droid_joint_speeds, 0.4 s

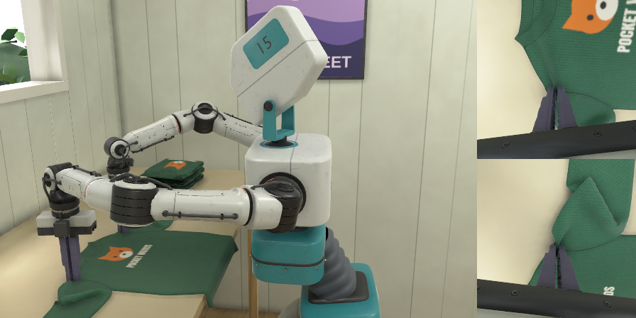R joints 113 7 -125 62 -54 76 -38, 562 -70 815, 0 0 -100, -99 14 0, 5. L joints 102 33 -102 71 101 -89 -43, 564 230 815, 0 0 -100, -98 -18 0, 6. Torso joints 199. Base. Camera -40 1192 1379, 18 -95 -25, -98 -18 -2

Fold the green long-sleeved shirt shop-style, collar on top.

[0.07, -0.01, 0.04, -0.02, 0.01, 0.09, -0.02, 0.95, 0.06, 0.00, 0.04, -0.01, 0.02, -0.10, -0.03, 0.94, 0.001, 0.000, 0.000, 0.000]
